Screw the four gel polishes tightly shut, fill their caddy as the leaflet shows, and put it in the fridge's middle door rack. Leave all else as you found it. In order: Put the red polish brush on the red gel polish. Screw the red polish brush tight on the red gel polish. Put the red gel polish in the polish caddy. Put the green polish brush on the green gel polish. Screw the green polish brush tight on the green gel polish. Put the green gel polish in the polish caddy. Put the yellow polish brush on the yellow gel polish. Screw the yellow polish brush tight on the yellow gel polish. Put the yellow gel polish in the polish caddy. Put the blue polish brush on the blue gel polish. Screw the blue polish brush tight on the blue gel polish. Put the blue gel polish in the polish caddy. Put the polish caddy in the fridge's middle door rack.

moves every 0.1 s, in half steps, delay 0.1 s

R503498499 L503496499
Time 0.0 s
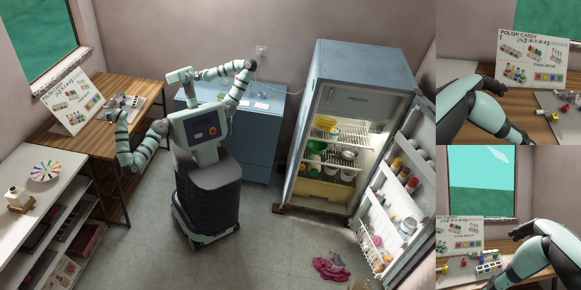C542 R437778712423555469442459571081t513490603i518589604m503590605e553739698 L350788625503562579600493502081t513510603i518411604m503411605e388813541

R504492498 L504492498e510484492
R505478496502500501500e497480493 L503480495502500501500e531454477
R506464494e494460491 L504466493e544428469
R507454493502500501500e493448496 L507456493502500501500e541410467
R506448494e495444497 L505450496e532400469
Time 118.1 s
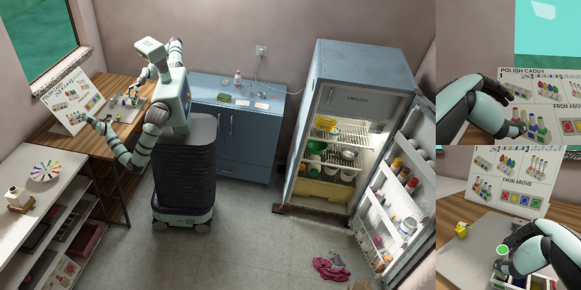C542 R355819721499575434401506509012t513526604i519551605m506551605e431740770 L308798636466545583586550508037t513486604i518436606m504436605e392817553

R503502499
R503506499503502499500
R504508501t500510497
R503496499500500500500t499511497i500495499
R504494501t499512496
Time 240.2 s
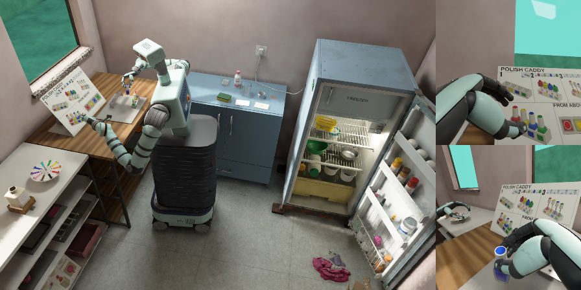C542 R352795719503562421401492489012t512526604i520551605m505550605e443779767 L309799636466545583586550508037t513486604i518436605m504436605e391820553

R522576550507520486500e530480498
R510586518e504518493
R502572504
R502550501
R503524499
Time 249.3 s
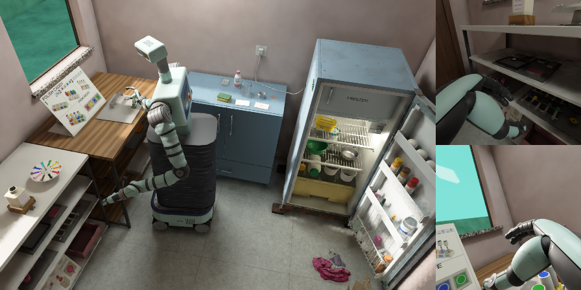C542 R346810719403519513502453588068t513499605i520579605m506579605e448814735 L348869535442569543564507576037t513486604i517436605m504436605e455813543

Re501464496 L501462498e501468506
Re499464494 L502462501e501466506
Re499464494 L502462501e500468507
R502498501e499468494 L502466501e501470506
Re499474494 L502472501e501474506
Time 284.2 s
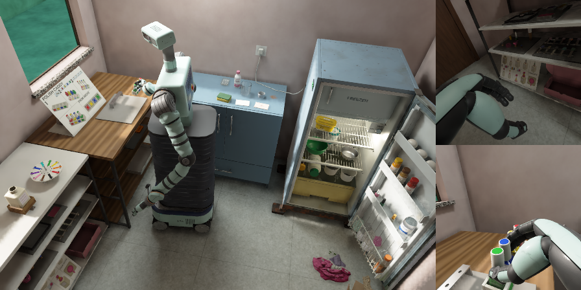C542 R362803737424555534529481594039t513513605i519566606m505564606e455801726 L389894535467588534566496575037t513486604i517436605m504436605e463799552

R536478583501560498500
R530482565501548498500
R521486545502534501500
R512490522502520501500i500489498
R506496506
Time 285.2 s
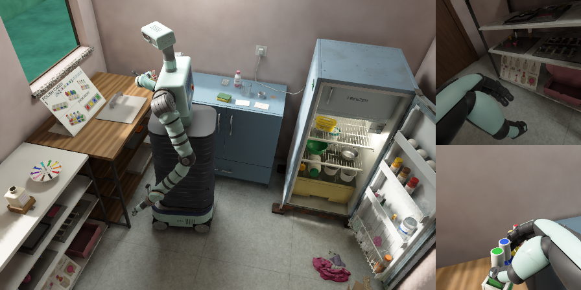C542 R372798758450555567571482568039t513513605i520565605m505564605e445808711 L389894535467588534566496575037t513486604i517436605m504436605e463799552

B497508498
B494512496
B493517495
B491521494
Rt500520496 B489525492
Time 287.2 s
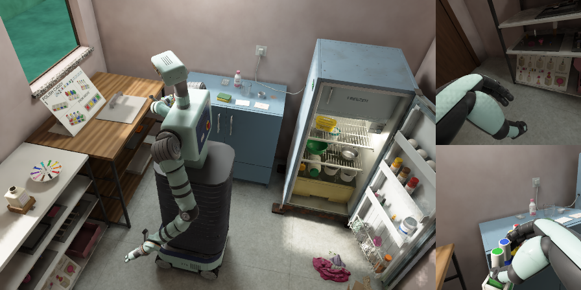C542 R419798682463555575582482554039t513513605i520565605m505564605e482808622 L395894459474588539578496562037t513486604i517436605m504436605e471799462

Rt501520496 B473567479
B473567479
B472567479
B472567479
B473567480
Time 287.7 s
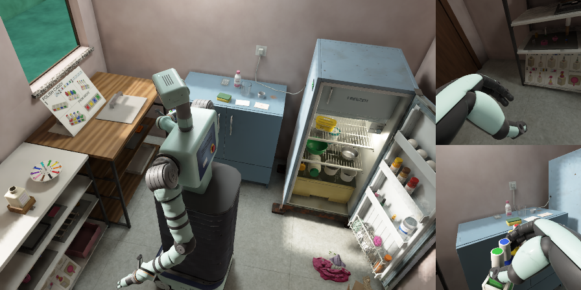C542 R435798645469555578586482547039t513513605i520565605m505564605e493808580 L393894425477588541583496555037t513486604i517436605m504436605e470799422

B473566480
B473564480
B474563480
B475562481
B476559482
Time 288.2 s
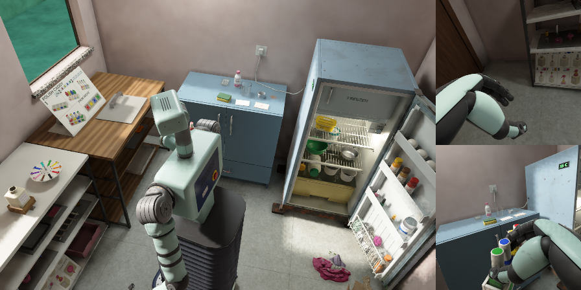C542 R449797608476555580590482540039t513513605i520565605m505564605e501808539 L389894392480588543587496549037t513486604i517436605m504436605e465799383

B477557482
B477555483
B478552484
B480549485
B481545486
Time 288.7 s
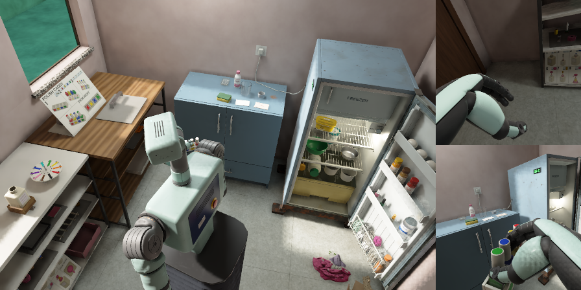C542 R457797575481555582592482534039t513513605i520565605m505564605e505808503 L383894364483588544590496543037t513486604i517436605m504436605e458799350

B482542487
B484539488
B486535489
B487531490
B488527492
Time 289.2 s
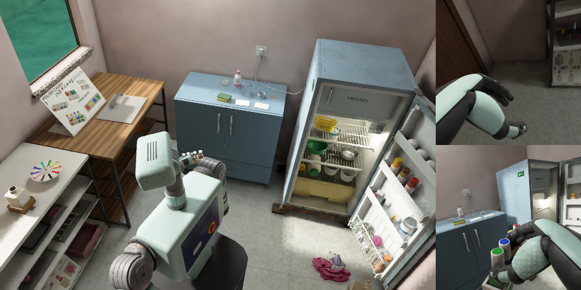C542 R462797551485555582594482529039t513513605i520565605m505564605e506808477 L378894344486588545592496538037t513486604i517436605m504436605e452799326

B490523493
B492518494
B494514495
B496510497
B498505499
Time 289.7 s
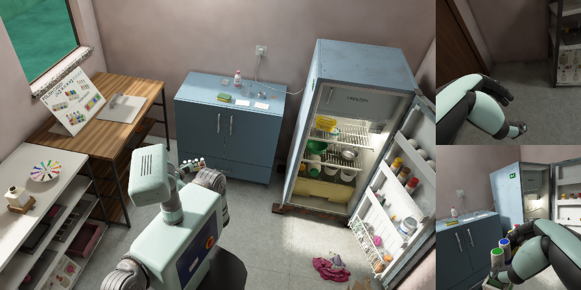C542 R465797538487555583595482526039t513513605i520565605m505564605e507808463 L375894333487588545593496536037t513486604i517436605m504436605e448799313

hold
B501499498
B503498496
B504497494
B504496492
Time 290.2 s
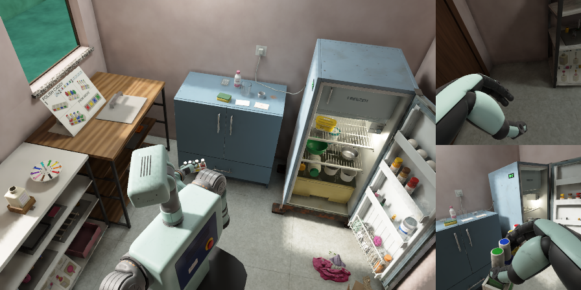C542 R465797538488555583595482526039t513513605i520565605m505564605e506808462 L374894334487588545594496535037t513486604i517436605m504436605e447799313

B505495491
Rt502520496 B506494490
B507494488
B508494487
B508493487
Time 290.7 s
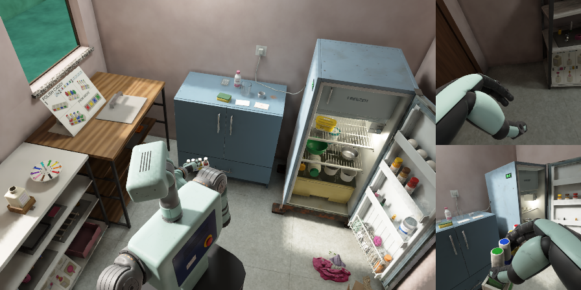C542 R469798542491555583596482522039t513513605i520565605m505564605e508808464 L370894341489588546595496531037t513486604i517436605m504436605e443799318

Rt501521496 B507493487
B507494487
Rt500521496 B507494488
R501496498 B506494489
B506495491
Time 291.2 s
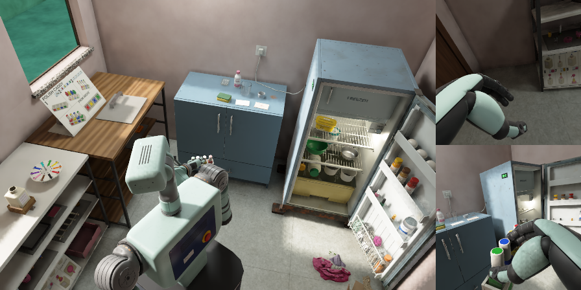C542 R475798547495555583597482517039t513513605i520565605m505564605e510808467 L366894352491588546596496527037t513486604i517436605m504436605e438799324

B505496492
B503497493
B502498496
B502499498
B502499497
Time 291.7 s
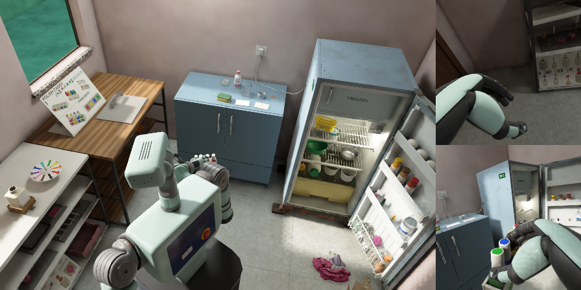C542 R479798550498555583597482515039t513513605i520565605m505564605e511808469 L364894358493588546597496524037t513486604i517436605m504436605e435799328

B504496492
B509492485
B514488477
B518484468
B522479460
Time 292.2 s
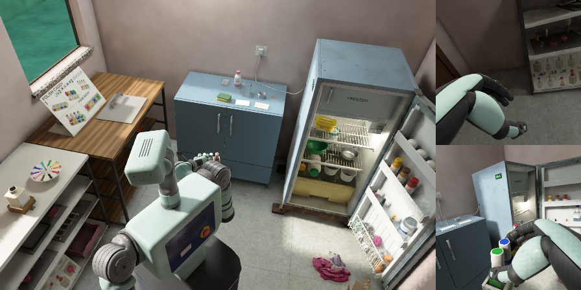C542 R484797553502555584598482510039t513513605i520565605m505564605e513808472 L361894367495588547598496519037t513486604i517436605m504436605e430799335

B526475453
B530472447
B533469441
B536466435
B538464431
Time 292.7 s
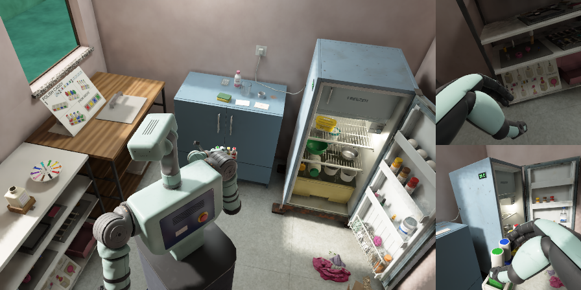C542 R510797569518555582598482491039t513513605i520565605m505564605e522808483 L353894409504588547600496500037t513486604i517436605m504436605e415799364

B540461427
B542459424
B543458422
B543457420
B543457420
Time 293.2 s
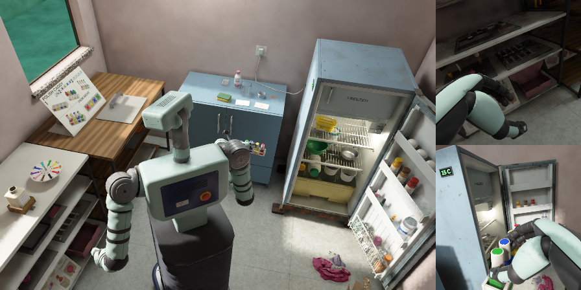C542 R552797582540555573591482464039t513513605i520565605m505564605e540808496 L357894473517588544596495472037t513486604i517436605m504436605e403799412

B543457421
B543458421
B542459424
B540461427
B538463431
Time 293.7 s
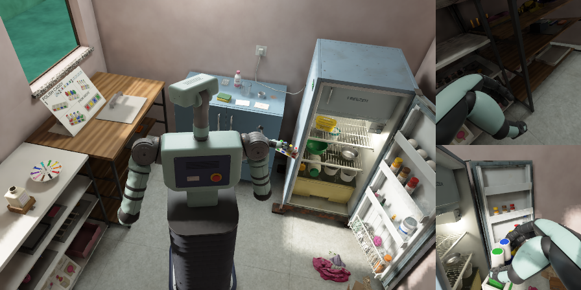C542 R600798582560555558576482438039t513513605i520565605m505564605e562808504 L381894538530588537583495444037t513486604i517436605m504436605e406799465

B536466435
B533468440
B529472446
B526476453
B523479460
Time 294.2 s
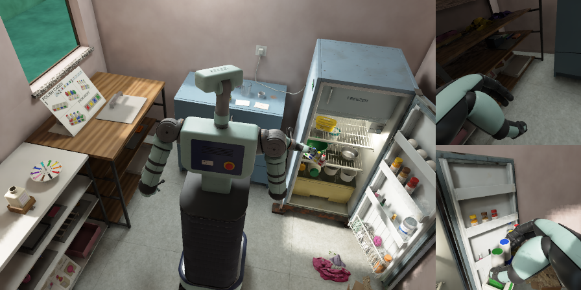C542 R637798571572555541559482421039t513513605i520565605m505564605e580808504 L413894581537588528567496426037t513486604i517436605m504436605e420799505

B519483468
Rt502521496 B514487476
B509492484
B504496492
hold
